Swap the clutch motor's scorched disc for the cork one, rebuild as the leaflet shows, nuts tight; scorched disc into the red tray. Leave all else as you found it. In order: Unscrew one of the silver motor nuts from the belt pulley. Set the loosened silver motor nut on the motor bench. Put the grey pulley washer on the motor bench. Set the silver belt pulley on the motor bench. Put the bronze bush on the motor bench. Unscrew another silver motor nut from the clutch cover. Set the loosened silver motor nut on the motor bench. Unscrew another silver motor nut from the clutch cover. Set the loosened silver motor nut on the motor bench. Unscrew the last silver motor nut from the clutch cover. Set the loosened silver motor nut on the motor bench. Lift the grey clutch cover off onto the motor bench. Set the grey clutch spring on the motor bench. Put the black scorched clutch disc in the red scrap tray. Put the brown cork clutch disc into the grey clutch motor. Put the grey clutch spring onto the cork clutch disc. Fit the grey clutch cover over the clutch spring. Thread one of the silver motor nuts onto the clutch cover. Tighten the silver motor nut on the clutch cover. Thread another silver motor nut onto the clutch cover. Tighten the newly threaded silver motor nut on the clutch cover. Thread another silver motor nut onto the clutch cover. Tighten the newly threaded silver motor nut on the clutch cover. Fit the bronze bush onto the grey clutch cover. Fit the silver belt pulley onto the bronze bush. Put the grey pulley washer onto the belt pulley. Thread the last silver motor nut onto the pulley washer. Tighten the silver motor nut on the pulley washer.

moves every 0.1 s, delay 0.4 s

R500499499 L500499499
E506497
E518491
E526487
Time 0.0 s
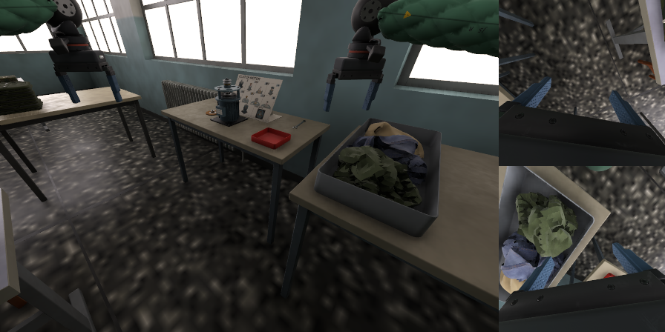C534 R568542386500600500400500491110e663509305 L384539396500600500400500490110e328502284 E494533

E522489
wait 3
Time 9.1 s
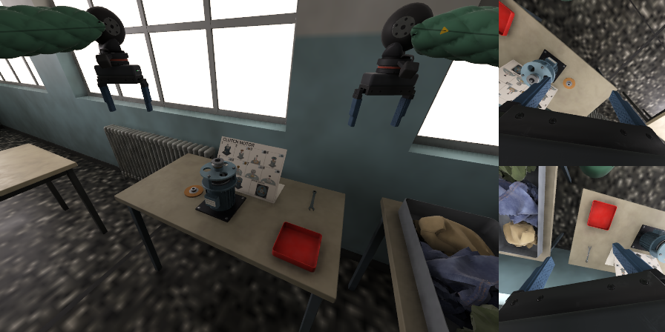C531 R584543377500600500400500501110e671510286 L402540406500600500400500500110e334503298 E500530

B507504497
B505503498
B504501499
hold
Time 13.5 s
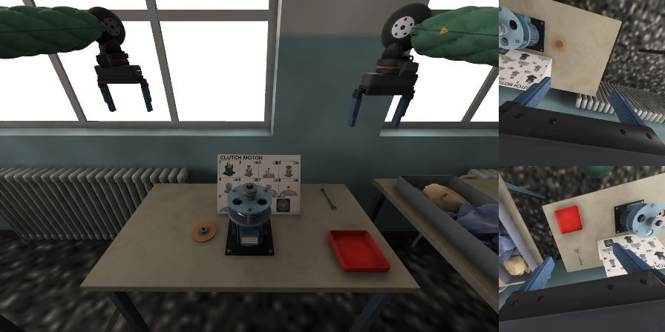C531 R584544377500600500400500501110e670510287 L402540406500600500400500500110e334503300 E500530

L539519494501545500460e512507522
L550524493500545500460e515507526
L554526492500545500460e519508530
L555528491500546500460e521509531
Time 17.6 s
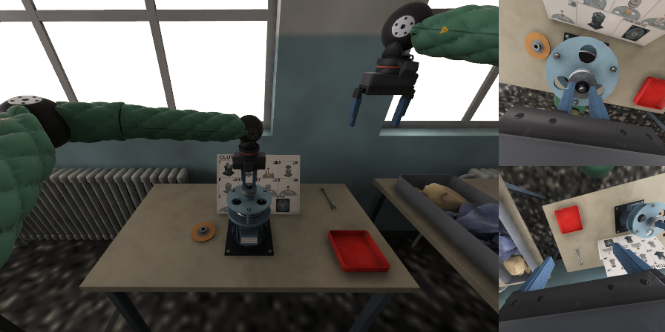C531 R583544377500600500400500501110e669510286 L497606392500600500600500499026e379532350 E500530

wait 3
L499498498500477500500
L499498498500455500500e506497502
L499498498500447500500
L498498498500445500500e508493502
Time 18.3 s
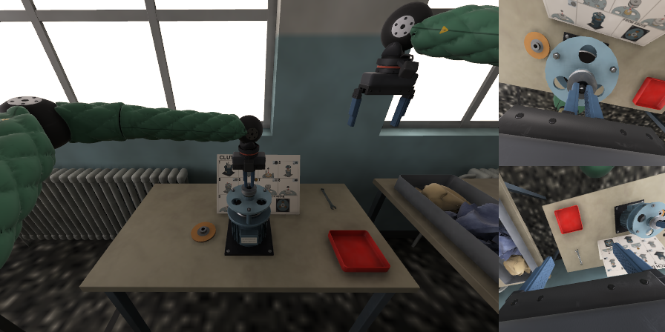C531 R583544377500600500400500501110e669510286 L497606392500600500600500500012e379533350 E500530

L498498498500446500500
L498498498500445500500e508493502
L498498498500446500500
L498498498500445500500e509493502
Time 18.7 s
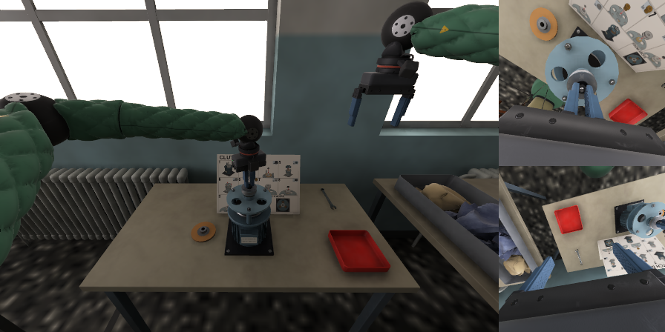C531 R583543377500600500400500501110e669509286 L497606392500600500586500551012e379531350 E500530

L498498498500445500500e508491501
L498498498500445500500
L498498498499446500500e507492501
L498498498499445500500
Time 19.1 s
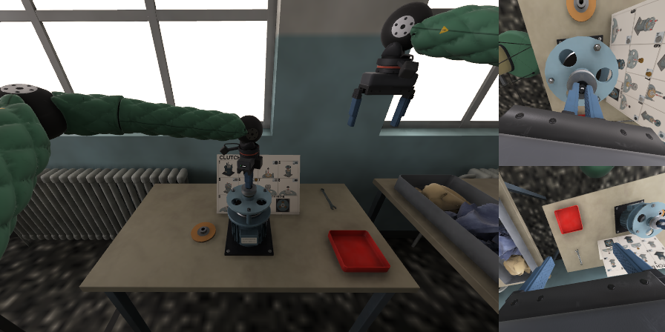C531 R583544377500600500400500501110e669510286 L497607392500600500522500598012e380526349 E500530

L498498498500446500500e509491501
L498498498500446500500
L498498498500446500500e511490501
L498498498500446500500
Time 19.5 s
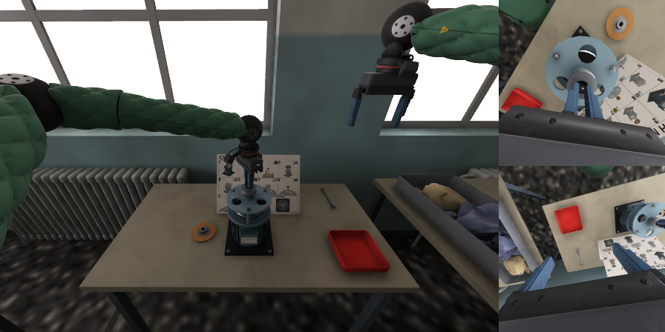C531 R583544377500600500400500501110e669510286 L497606392500600500443500582012e382521348 E500530

L499498498500446500500e512488501
L499498498500445500500
L499498498500446500500e513488500
L499498498500446500500e513486499
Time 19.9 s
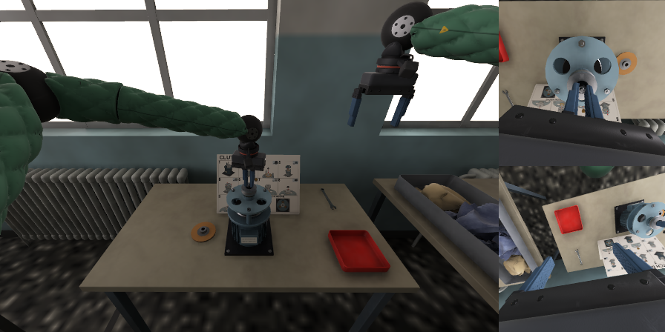C531 R583543377500600500400500501110e669510286 L497606393500600500401500514012e384515347 E500530

L499498498500445500500
L499498498500449500500e513488500
L499498498500469500500
hold
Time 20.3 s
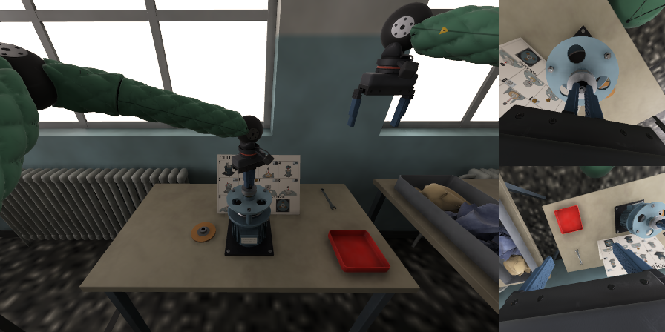C531 R583544377500600500400500501110e669510286 L497606393500600501422500437012e387508346 E500530

L499499498500498499500
hold
hold
L499499498500501500510
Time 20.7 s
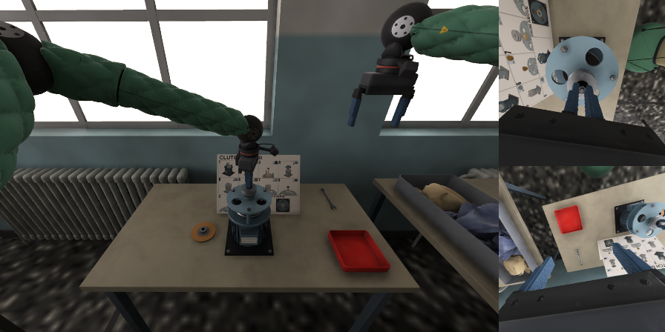C531 R583544377500600500400500501110e669510286 L497606393499600500477500403012e391501344 E500530

L499499498500501500508
hold
L499498498500500500500
L499498499500504500500
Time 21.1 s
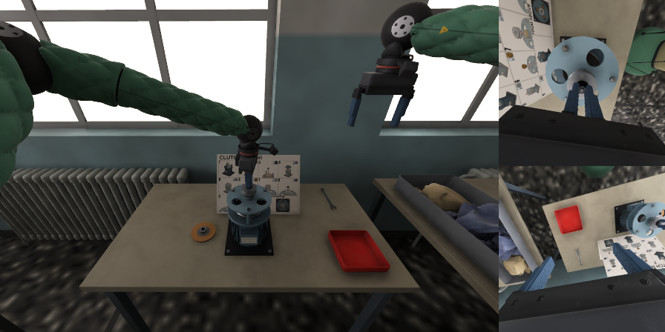C531 R583544377500600500400500501110e669510286 L497606393500600500481500402012e390501344 E500530

L499498499500523500500e500512506
L499499499500543500500
L499499499500553500500e496523509
L498499499500555500500
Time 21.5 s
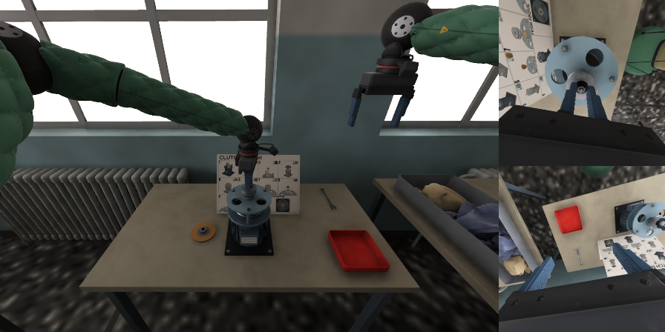C531 R583543377500600500400500501110e669510286 L497606392500600500481500402020e390501344 E500530

L499498499500554500500e497521508
L499499498500553500500
L500499499500554500500e499519507
L499500499500554500500
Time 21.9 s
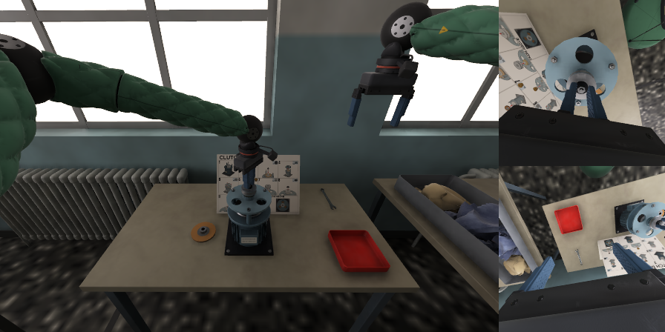C531 R583544377500600500400500501110e669510287 L497606392500600500432500427020e387507346 E500530

L499498499500555500500e498519506
L498499499500554500500
L499499499500554500500e501516506
L499499499500554500500
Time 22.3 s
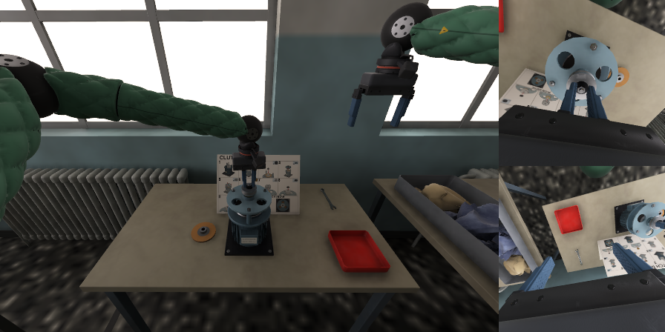C531 R583544377500600500400500501110e669510286 L497606392500600500400500500020e384514347 E500530

L499498499501555500500e501515505
L499499499501555500500
L499499498500553500500e502515505
L499499499500554500500
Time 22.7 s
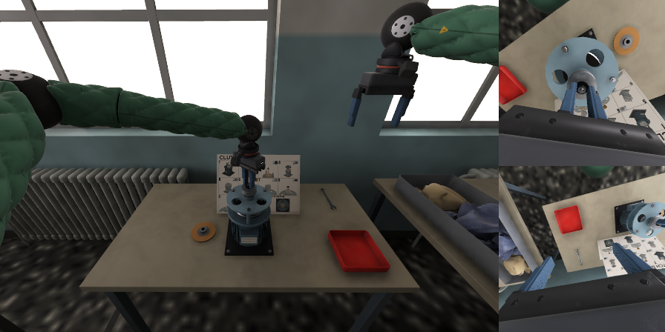C531 R583544377500600500400500501110e669510286 L497606392500600499433501574020e382520348 E500530

L499499499500555500500e502514505
L499499499500554500500
L499498499500555500500e504513505
L499499498500555500500
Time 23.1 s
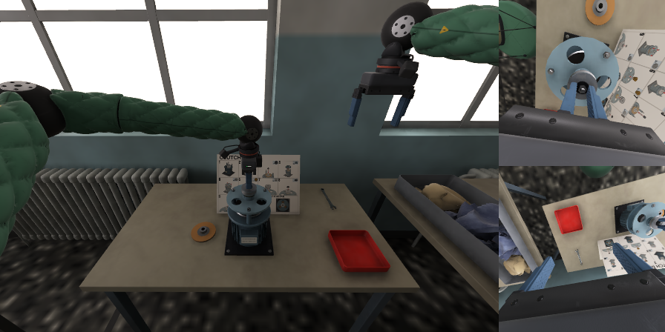C531 R583543377500600500400500501110e669510286 L497606392500600500509500600020e380525349 E500530

L499498499501554500500e503512504
L499499499501555500500
L499499498500554500500e503512504
L499499498500555500500
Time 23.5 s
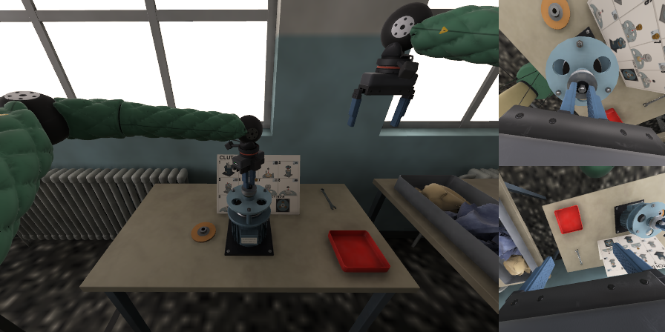C531 R583544377500600500400500501110e669510286 L497607392500600499580501560020e380530350 E500530

L499499499500553500500e504511504
L499499499500536500500
hold
hold
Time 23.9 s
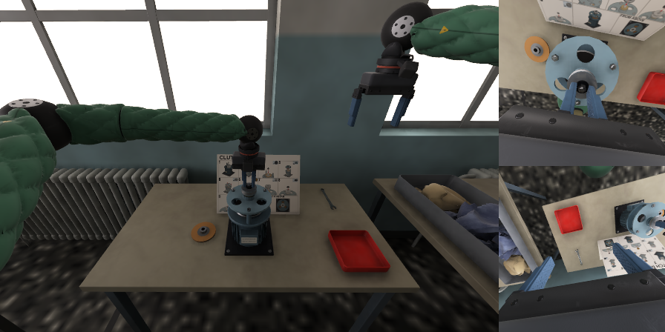C531 R583544377500600500400500501110e669510286 L497606392500600500598500481020e379534351 E500530

L499499499500500500500
hold
L499499499500500500480
hold
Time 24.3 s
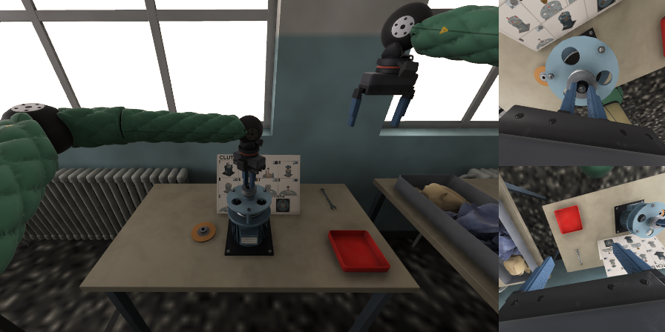C531 R583544377500600500400500501110e669510286 L497606392500600500575500434020e378536351 E500530

hold
hold
L499499499500498499500
L499499499500481499500e505499502
L499499499500460500500
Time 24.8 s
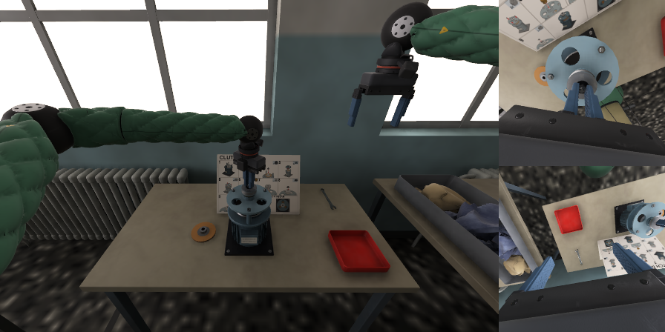C531 R583544377500600500400500501110e669510286 L497607392499600500575500434012e379536351 E500530

L499499499500449500500
L499499499500446500500e506496502
L499499499500445500500
L499499499500446500500e507494502
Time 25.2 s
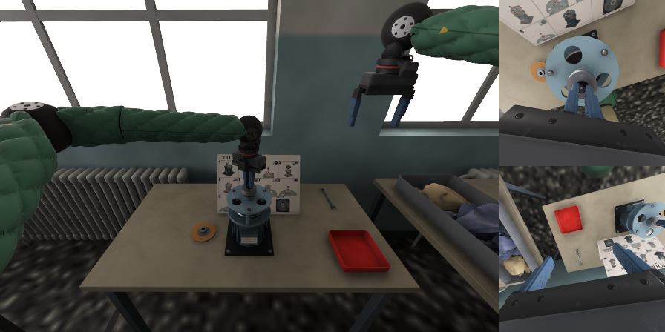C531 R583544377500600500400500501110e669510286 L497607392500600500587500451012e379536351 E500530

L499499499500445500500
L498499499500446500500e508494502
L498499499500445500500
L498499499500446500500e508494502
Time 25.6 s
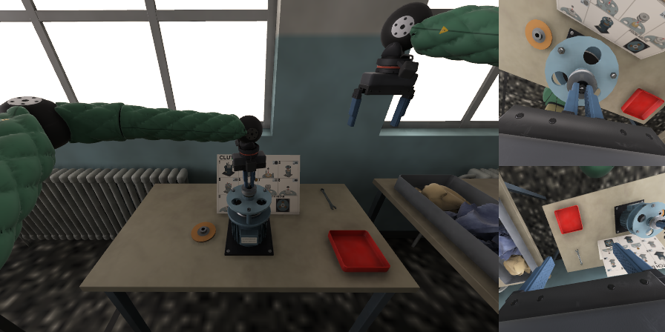C531 R583544377500600500400500501110e669510286 L497607392500600500595500531012e379533351 E500530

L498498499500447500500
L498499499500447500500e509492502
L498498499500446500500
L498498498500445500500e508491501
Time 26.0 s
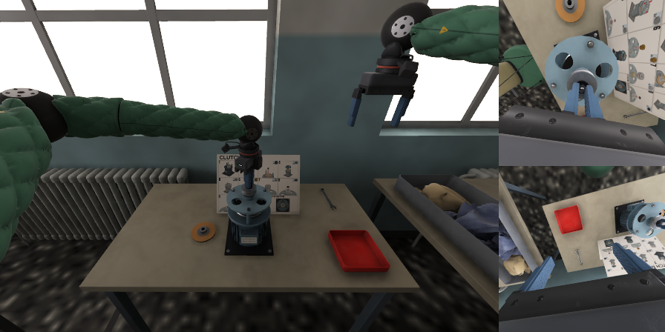C531 R583544377500600500400500501110e669510286 L497606393501600500541500591012e380529350 E500530

L498498498499445500500
L498498498499446500500e509491501
L498498498500445500500
L498499498500445500500e510490501
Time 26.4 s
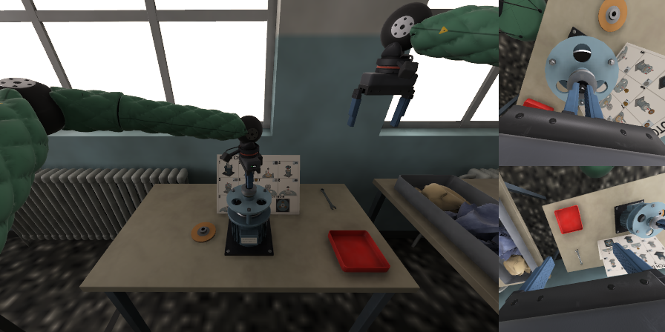C531 R583544377500600500400500501110e669510286 L497607393501600500471500596012e381524349 E500530

L498499498500446500500
L499499498499446500500e511490501
L499499498499446500500
L499499498500446500500e512487500
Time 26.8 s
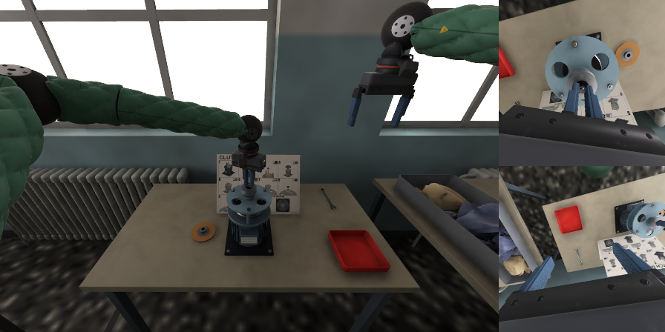C531 R583543377500600500400500501110e669509286 L497606393500600500405500533012e383518348 E500530

L499499498500445500500
L499499498500445500500e514487500
L499499498500447500500
L499499498500460500500
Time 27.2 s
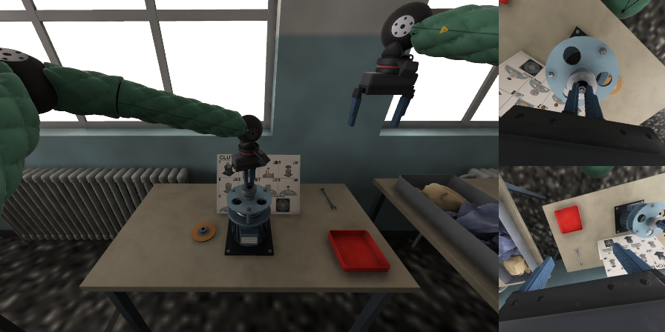C531 R583543377500600500400500501110e669510286 L497606393500600500412500453012e385511347 E500530

L499499498500482500500
L499499498500496500500
hold
L499499498500501500510
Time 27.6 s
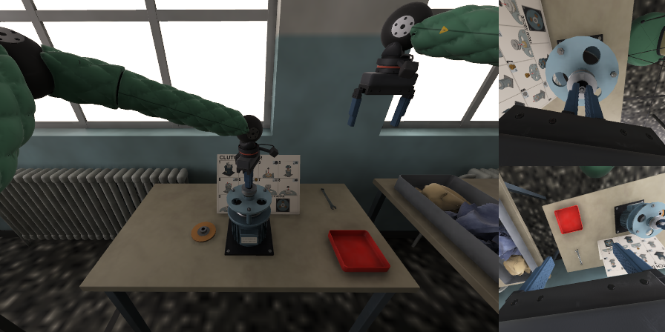C531 R583543377500600500400500501110e669510286 L497606393500600500473500404012e389504345 E500530

L499499498500501500508
hold
L499498499500500500500
L499498499
L499498499500515500500e503507505
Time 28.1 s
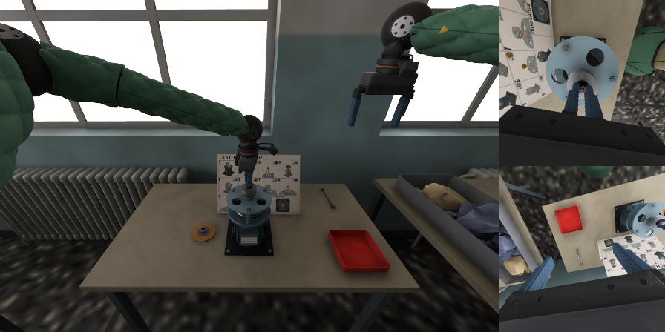C531 R583543377500600500400500501110e669509286 L497606393500600500481500402012e390502344 E500530

L499499499500537500500
L499499499500550500500e496523509
L499499499500553500500
L499498499500555500500e496522508
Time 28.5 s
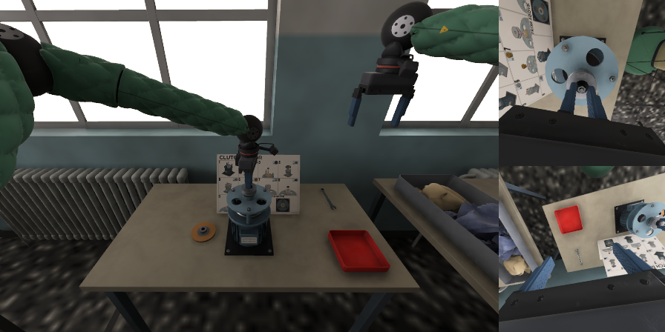C531 R583543377500600500400500501110e669509286 L497606392500600500481500402020e390502344 E500530

L499499499500554500500e498519507
L500499499500555500500
L499499498500555500500e498521507
L499498499500554500500
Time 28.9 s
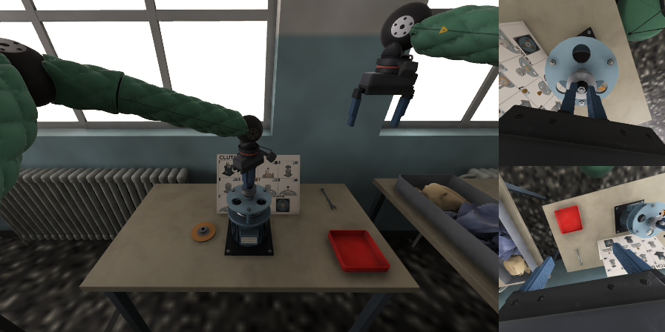C531 R583544377500600500400500501110e669509286 L497606393500600500424500436020e386509346 E500530

L499499499500554500500e499518506
L499500499500555500500
L499498499500554500500e502516506
L499499499500555500500
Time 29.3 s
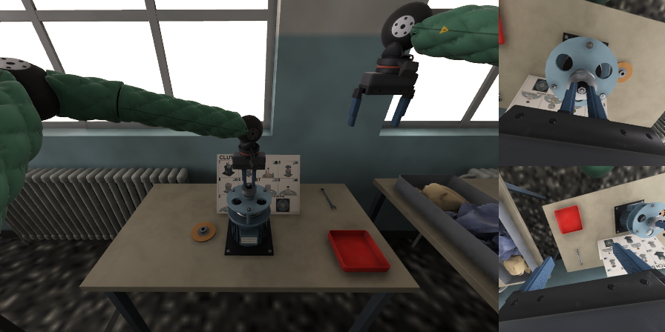C531 R583543377500600500400500501110e669510286 L497606392500600500401500513020e384516348 E500530

L499498499500555500500e501515505
L498500498500554500500
L499498499501555500500e502514505
L499499499501554500500
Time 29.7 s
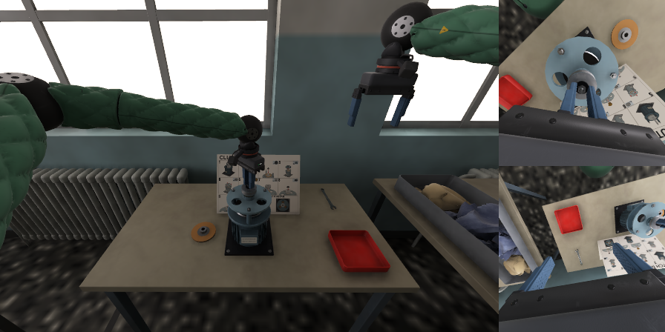C531 R583544377500600500400500501110e669510286 L497606392500600500442500582020e382522349 E500530

L499498499500555500500e504513505
L499499498500555500500
L499499498500554500500e502513504
L499499499500553500500
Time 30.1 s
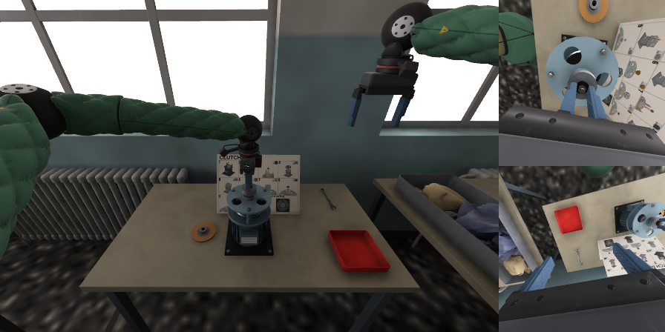C531 R583544377500600500400500501110e669510286 L497606392500600500521500598020e380527350 E500530

L499498499501554500500e504511504
L499499499500555500500
L499498499500554500500e504511504
L499499499500554500500
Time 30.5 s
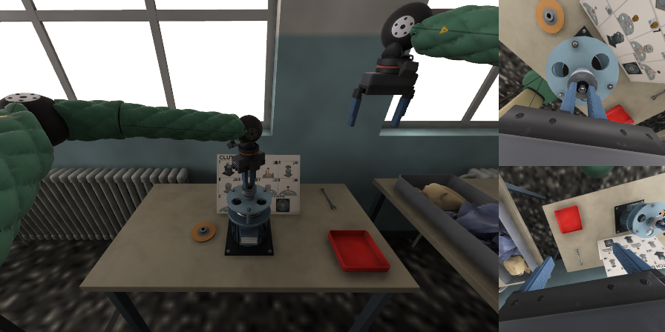C531 R583544377500600500400500501110e669510286 L497606392500600499587500549020e379531350 E500530

L499499499500544500480e504510504
L499499499500523500500
hold
hold
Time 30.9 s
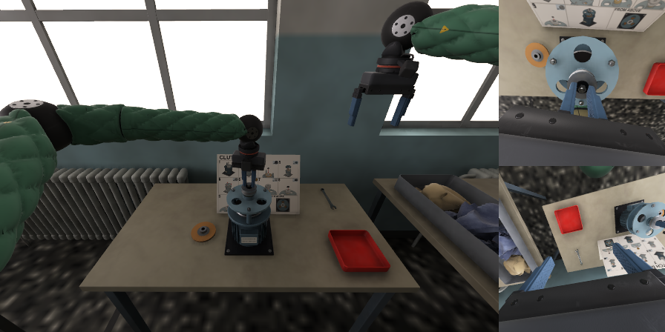C531 R583543377500600500400500501110e669509286 L497606392500600500595500469020e379535351 E500530

hold
hold
L499499499500489500500
L499499499500468500500e504499502
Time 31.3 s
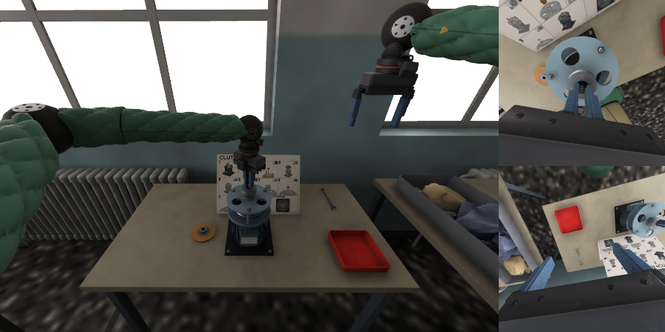C531 R583544377500600500400500501110e669510286 L497606392499600500575500434012e379536351 E500530

L499499499500451500500
L499499499501445500500e504495501
L499499499501445500500
L499499499500447500500e507495502
L499499499500447500500
